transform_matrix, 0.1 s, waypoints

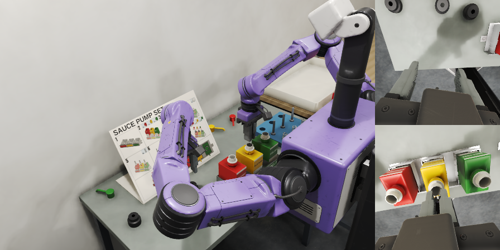R 387 -51 175, 0 -1 -100, -3 -100 1, 12. L 387 291 219, 0 0 -100, -26 -97 0, 68. Base. Camera -245 817 925, 63 -56 -54, -69 -72 -7
right matrix: 0.999 -0.032 -0.003 0.387 -0.033 -0.999 -0.009 -0.051 -0.003 0.009 -1.000 0.175; gripper: 0.012
left matrix: 0.966 -0.259 -0.002 0.387 -0.259 -0.966 -0.002 0.291 -0.001 0.003 -1.000 0.219; gripper: 0.068
base: 0.000 0.000 0.000

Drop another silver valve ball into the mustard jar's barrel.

right matrix: 1.000 -0.021 -0.001 0.388 -0.021 -1.000 0.003 -0.049 -0.001 -0.003 -1.000 0.175; gripper: 0.009
left matrix: 0.969 -0.248 0.001 0.387 -0.248 -0.969 -0.004 0.291 0.002 0.004 -1.000 0.219
